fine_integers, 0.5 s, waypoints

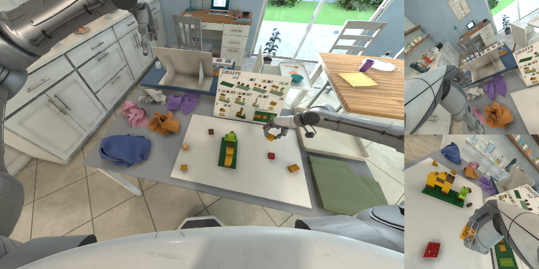R 545 -400 116, 0 -1 -100, 56 83 0, 26, tips 15 30 134, 25 72 135, 7 72 135, -11 46 61. L 688 140 515, 0 0 -100, -100 0 0, 104, tips 9 10 133, 25 -112 135, 6 -113 135, -11 -113 131. Base. Camera 129 -6 724, 59 -4 -81, -6 -100 0
54465,-40005,11638,9264,29971,-76,2568,1520,2984,13364,2533,7177,13527,748,7167,13506,-1090,4554,6106,68790,13978,51536,22217,-22206,-55,10370,876,996,13307,2488,-11245,13485,649,-11258,13531,-1132,-11326,13128,0,0,0

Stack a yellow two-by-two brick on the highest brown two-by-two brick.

51587,-24365,16015,5708,30903,17,1075,1720,5632,12462,2377,5832,13113,648,5721,12957,-1087,4552,6088,68812,13958,51510,22215,-22205,-34,10370,876,996,13307,2488,-11245,13485,649,-11258,13531,-1132,-11326,13128,-4,9,-1
